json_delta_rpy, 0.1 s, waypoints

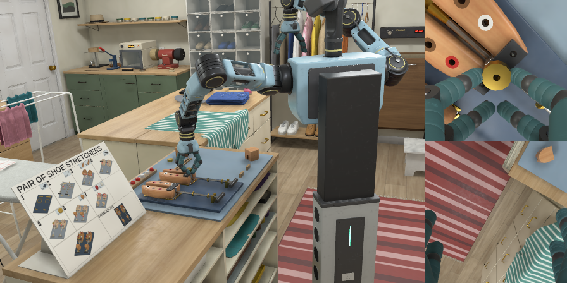R 469 62 1375, 0 0 -100, 0 100 0, 112, tips 19 -66 131, 19 66 131, -19 66 131, -19 -66 131. L 120 568 962, 0 0 -100, 24 -97 0, 21, tips 19 19 131, 19 -18 131, -19 -9 128, -19 9 128. Base. Camera -1503 590 1605, 95 -7 -31, -9 -99 -5

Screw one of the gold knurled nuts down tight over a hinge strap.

{"right": {"position": {"x": 0.3, "y": -0.1, "z": -0.2}, "rotation": {"roll": 0.1, "pitch": 0.0, "yaw": 0.0}}, "left": {"position": {"x": 3.4, "y": 16.4, "z": -0.5}, "rotation": {"roll": 0.5, "pitch": 0.2, "yaw": -52.5}, "grip": 0.06, "thumb": {"thumb_x": -0.1, "thumb_y": -5.1, "thumb_z": -2.0}, "index": {"index_x": 0.0, "index_y": 9.0, "index_z": -2.9}, "middle": {"middle_x": 0.0, "middle_y": -2.1, "middle_z": 0.2}, "ring": {"ring_x": 0.0, "ring_y": 2.1, "ring_z": 0.2}}, "base": {"forward": -0.3, "left": 0.5, "turn_left": -0.1}}
